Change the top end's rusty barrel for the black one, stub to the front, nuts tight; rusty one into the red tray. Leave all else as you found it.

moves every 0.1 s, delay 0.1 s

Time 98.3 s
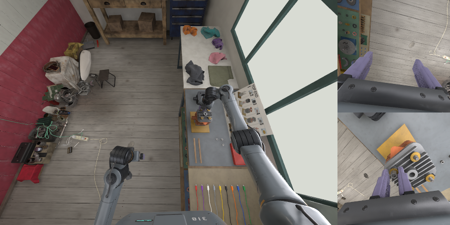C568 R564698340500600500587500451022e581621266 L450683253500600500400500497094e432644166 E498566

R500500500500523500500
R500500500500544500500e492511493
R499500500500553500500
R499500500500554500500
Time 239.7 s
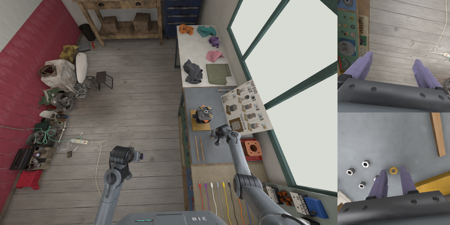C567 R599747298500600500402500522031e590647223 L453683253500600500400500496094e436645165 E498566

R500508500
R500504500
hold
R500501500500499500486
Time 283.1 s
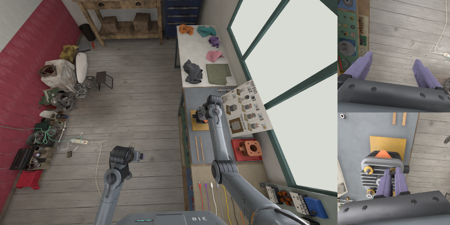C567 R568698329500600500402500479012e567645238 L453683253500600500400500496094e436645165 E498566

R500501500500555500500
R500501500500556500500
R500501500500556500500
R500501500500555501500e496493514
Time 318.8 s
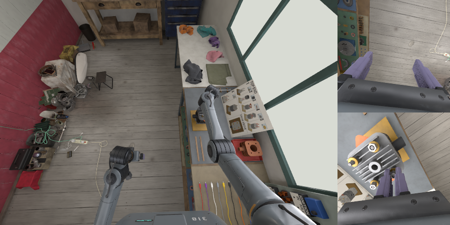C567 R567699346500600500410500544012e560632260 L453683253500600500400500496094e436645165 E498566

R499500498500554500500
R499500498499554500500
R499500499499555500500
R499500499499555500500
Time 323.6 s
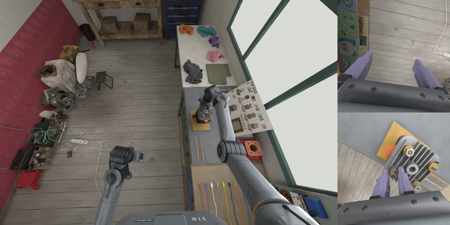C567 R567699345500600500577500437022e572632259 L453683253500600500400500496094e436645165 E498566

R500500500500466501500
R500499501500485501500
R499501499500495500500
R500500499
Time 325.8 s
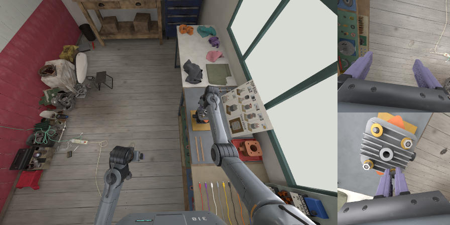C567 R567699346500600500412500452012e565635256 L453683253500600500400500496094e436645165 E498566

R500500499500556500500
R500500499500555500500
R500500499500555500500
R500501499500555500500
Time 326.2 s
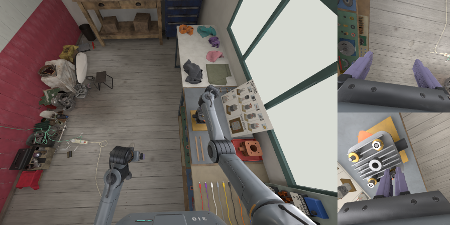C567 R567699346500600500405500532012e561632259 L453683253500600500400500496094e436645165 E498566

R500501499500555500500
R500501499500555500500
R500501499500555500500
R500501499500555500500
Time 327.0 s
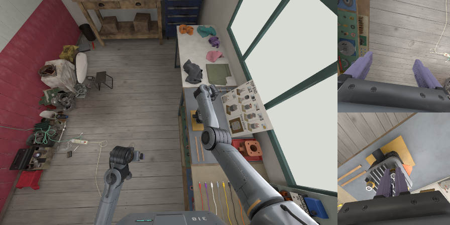C567 R567699345500600500540500592012e552620270 L453683253500600500400500496094e436645165 E498566

R500501499500555500500
R500501499500554500500
R500501499500554500500
R500501499500554500500
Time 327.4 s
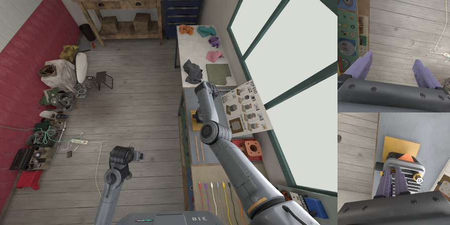C567 R567699345500600500594500533012e550615273 L453683253500600500400500496094e436645165 E498566

R500501500500555500500
R500501500500551500500
R500501499500532500500
R500501499500512500500
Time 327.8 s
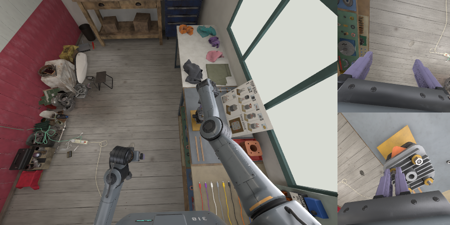C567 R567699345500600500592500460013e549611276 L453683253500600500400500496094e436645165 E498566

hold
hold
R500501500500501500513
hold
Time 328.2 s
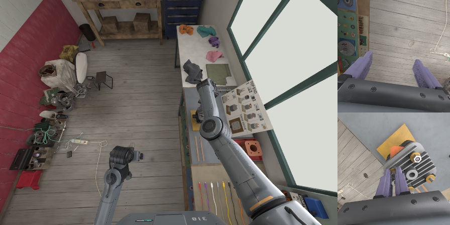C567 R567699345500600500590500456013e549611276 L453683253500600500400500496094e436645165 E498566

hold
hold
hold
R502501499
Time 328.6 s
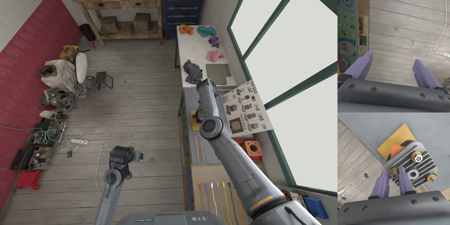C567 R567699345500600500589500455026e549610276 L453683253500600500400500496094e436645165 E498566

hold
hold
hold
R500500500500477500500
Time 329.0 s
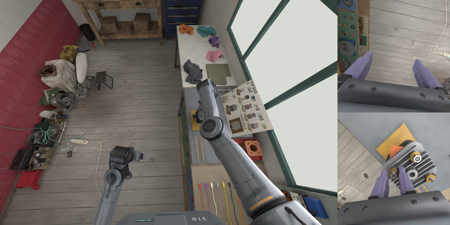C567 R567699345500600500589500455026e549611276 L453683253500600500400500496094e436645165 E498566

R500500500500454500500
R500500500500446500500e502510494
R500500500500445500500
R500500500500445500500
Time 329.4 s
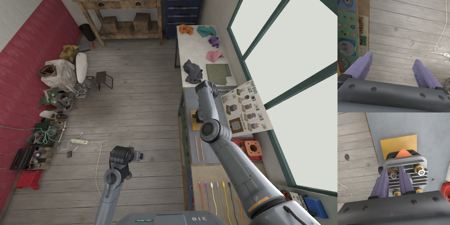C567 R567699345500600500598500519026e550613274 L453683253500600500400500496094e436645165 E498566

R500500500500445501500
R500500500500445501500
R500501500500446500500e505514491
R500501500500446500500
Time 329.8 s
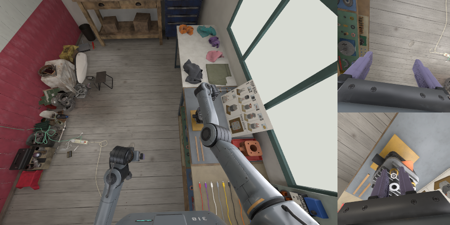C567 R567699345500600500552500586026e551617272 L453683253500600500400500496094e436645165 E498566

R500500499500446500500
R500500500500446500500
R500501500500445501500
R501500500500445501500
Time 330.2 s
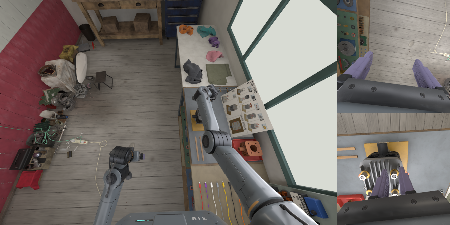C567 R567699345500600500472500596026e554623267 L453683253500600500400500496094e436645165 E498566

R500500500500449500500
R500500500500469500500
R500500500
hold
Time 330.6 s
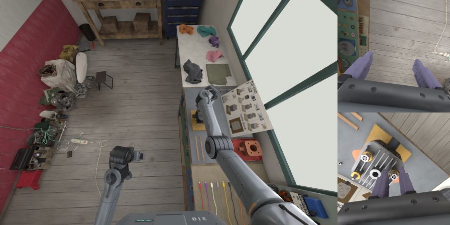C567 R567699345500600499423501564026e558629263 L453683253500600500400500496094e436645165 E498566

R500501500500500500500
hold
hold
Re505507493
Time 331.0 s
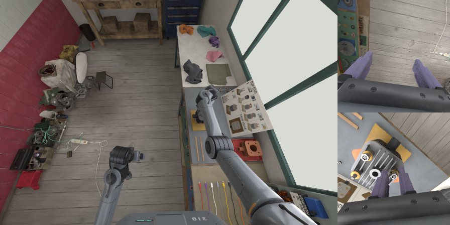C567 R567699345500600499423501563026e558629263 L453683253500600500400500496094e436645165 E498566

Re509511488
Re509511488
Re508509490
Re508508491
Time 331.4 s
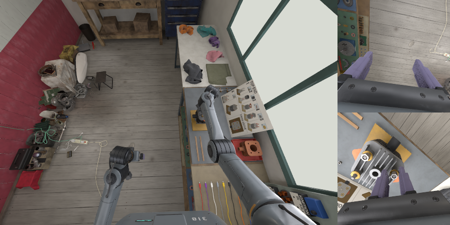C567 R567699345500600499423501563026e561632259 L453683253500600500400500496094e436645165 E498566

hold
Re506505493
hold
R501500499e507503495
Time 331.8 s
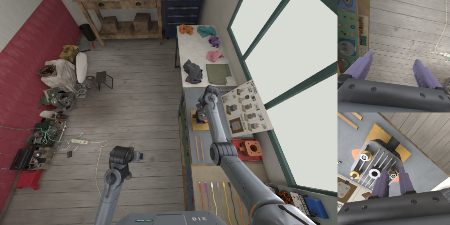C567 R567699345501600499423501563026e564635257 L453683253500600500400500496094e436645165 E498566

Re507502496
R501494499500499501500
R501485499500497501500
R506481495500495500500
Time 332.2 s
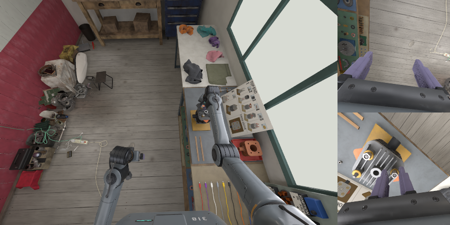C567 R567697345500600499422500563026e566636255 L453683253500600500400500496094e436645165 E498566

R517484486500493500500
R530491474500492500500
R540496465500490500500
R546499460500489500500
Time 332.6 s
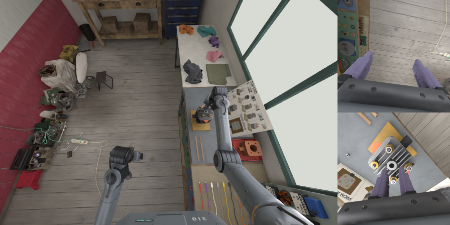C567 R577691337500600500416500553026e569640249 L453683253500600500400500496094e436645165 E498566

R548499459500488500500
R548500459499488500500
R547502459499488500500e501508478
R545511461500488500500e500506481
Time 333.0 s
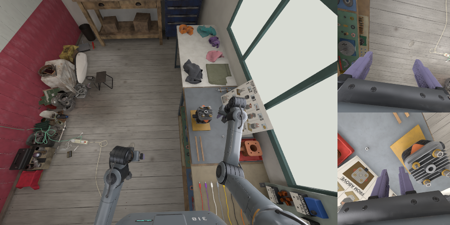C567 R598691319500600500407500537026e573647235 L453683253500600500400500496094e436645165 E498566

R542524464500487500500e504506481
R535537470499486500500
R525549478499487500500
R517557485500488500500
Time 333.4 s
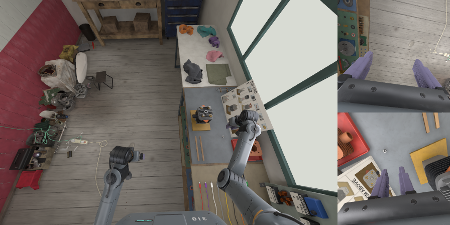C567 R615704305499600500402500518026e574649227 L453683253500600500400500496094e436645165 E498566

R512560490500488499500
R509559492501489499500
R508555493501491500500
R505545494500493500500
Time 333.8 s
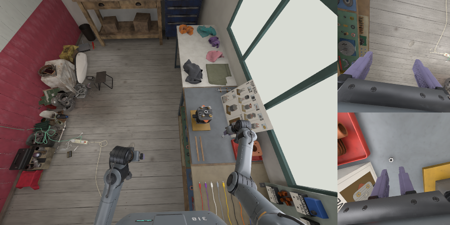C567 R620729300500600499400500500026e584648223 L453683253500600500400500496094e436645165 E498566

R503529498
R501515501501499500500
R501506500
hold
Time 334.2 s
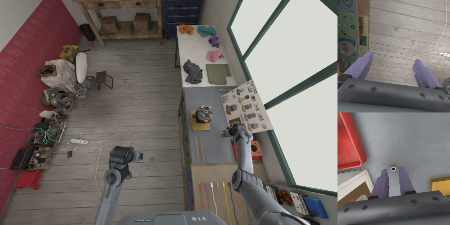C567 R622741299499600500400499495026e589646226 L453683253500600500400500496094e436645165 E498566

hold
hold
R499507500
R499513501
R500514501
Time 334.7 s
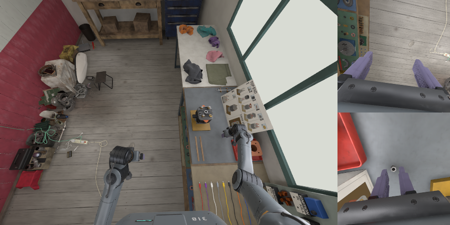C567 R622742299500600500400500495026e590646227 L453683253500600500400500496094e436645165 E498566

R501513501500501499500
R501511500
R500508500
hold
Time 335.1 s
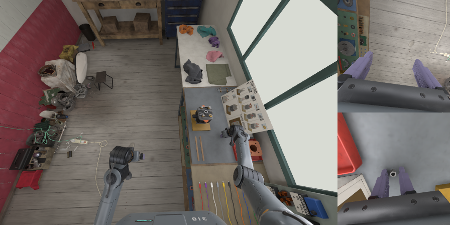C567 R622748300500600500400500496026e591644231 L453683253500600500400500496094e436645165 E498566

hold
R500500500500500500474
hold
hold
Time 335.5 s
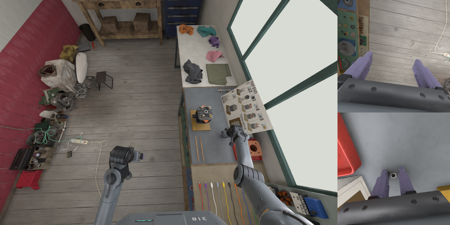C567 R622749300500600500400500496026e591644232 L453683253500600500400500496094e436645165 E498566

hold
hold
hold
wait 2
R499490501500490500500
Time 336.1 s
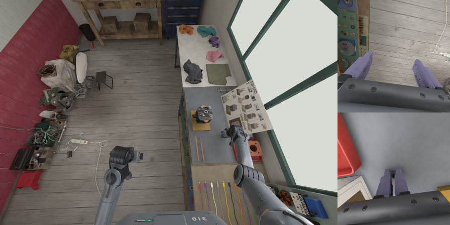C567 R622749300500600500400500496012e591644232 L453683253500600500400500496094e436645165 E498566

R498478501500478500500
R497466502500465501500
R495456504500455501500
R494451506500451500500
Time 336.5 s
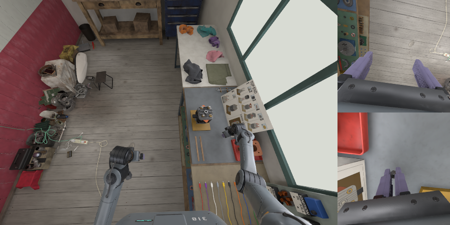C567 R620737300500600500410500457012e593645226 L453683253500600500400500496094e436645165 E498566

R493450506499450500500
R493450506499449501500
R493450507499449501500e486498523
R492454508499450501500e466500532
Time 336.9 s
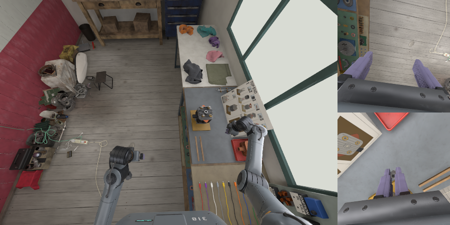C567 R617715303501600500464501407012e594645226 L453683253500600500400500496094e436645165 E498566

R489459510499452500500e450499538
R484464511499452500500e448496536
R480469514499450500500e456494527
R476475518499449500500e471495515
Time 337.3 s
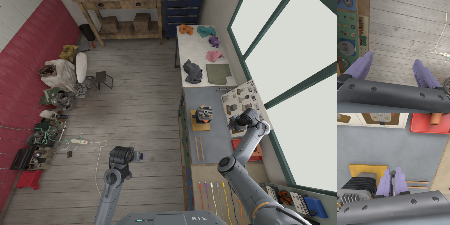C567 R612698307500600501536501407012e576644240 L453683253500600500400500496094e436645165 E498566

R472481521499449500500e482497508
R467489525500449500500e491498504
R462496529500449500500e498498503
R461499530500450501500e502496508
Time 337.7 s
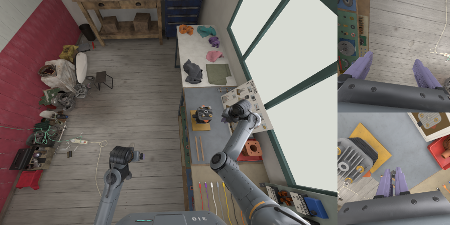C567 R599691317500600499591499459012e566643244 L453683253500600500400500496094e436645165 E498566

R462500530501452501500e504492513
R470501524501461501500e505491514
R480502515500472500500
R489506508500485501500
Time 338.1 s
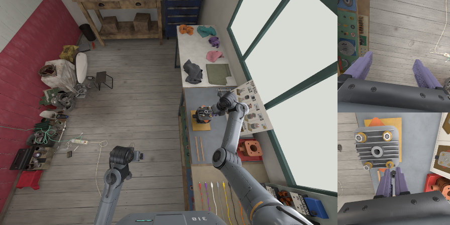C567 R584692328500600500597500523012e568640249 L453683253500600500400500496094e436645165 E498566

R496510503500494501500
R500508500
hold
hold
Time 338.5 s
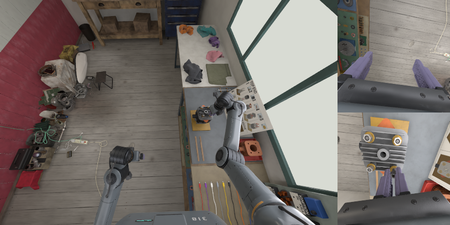C567 R582695329500600499595500532012e572639250 L453683253500600500400500496094e436645165 E498566

hold
R501502500
R502505500
R502506500
R500506499
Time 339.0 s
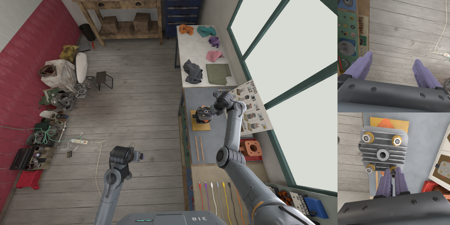C567 R583696329500600500595500532012e573639250 L453683253500600500400500496094e436645165 E498566

R499506500
R500507500
R501503500
R501501501501500500500
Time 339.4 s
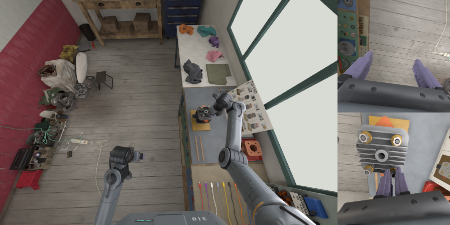C567 R583698329500600499595500532012e575639250 L453683253500600500400500496094e436645165 E498566

hold
hold
R500501501501523500500
R500501501501546499500
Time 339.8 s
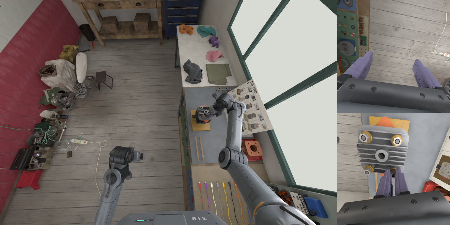C567 R583698329500600499596500528012e575639250 L453683253500600500400500496094e436645165 E498566

R500501501500555499500
R501501501500555500500
R501501501501555500500
R501501501501556500500
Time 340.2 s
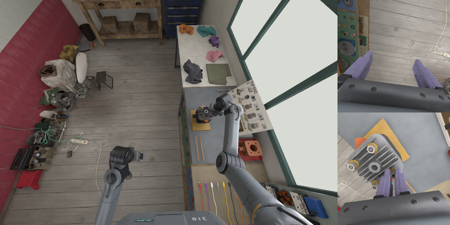C567 R583698329500600500586500450012e572642245 L453683253500600500400500496094e436645165 E498566

R501501501500556500500
R501501501500555499500
R501501501500555499500
R501501501500556500500
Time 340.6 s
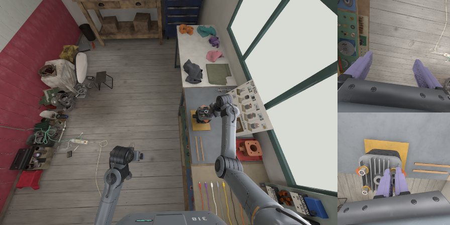C567 R583698329500600500521500402012e571644241 L453683253500600500400500496094e436645165 E498566

R501501500501556500500
R501501500500556499500
R501501500500556500500
R501501500500555500500
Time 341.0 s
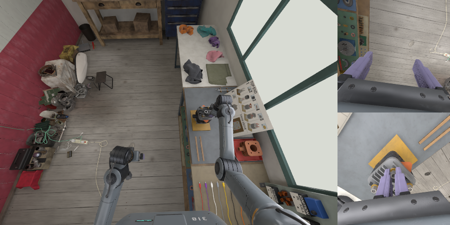C567 R583698329500600500441500419012e571645240 L453683253500600500400500496094e436645165 E498566

R501500500500555500500
R501501500500556500500
R501501500500555500500
R501501500500555500500
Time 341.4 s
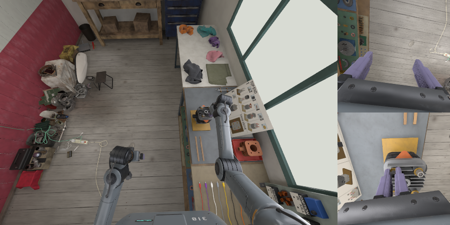C567 R583698329500600500401500489012e571645240 L453683253500600500400500496094e436645165 E498566

R501501500500555500500
R501501500500555500500
R501501500500555500500e498494512
R500501500500555500500
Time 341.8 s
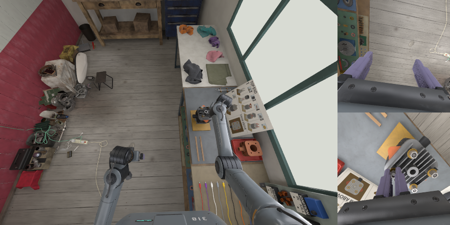C567 R583698329500600500425500566012e571643242 L453683253500600500400500496094e436645165 E498566

R500501500500555500500
R500501500500555500500
R500500500500555500500
R500500500500555500500e495494510
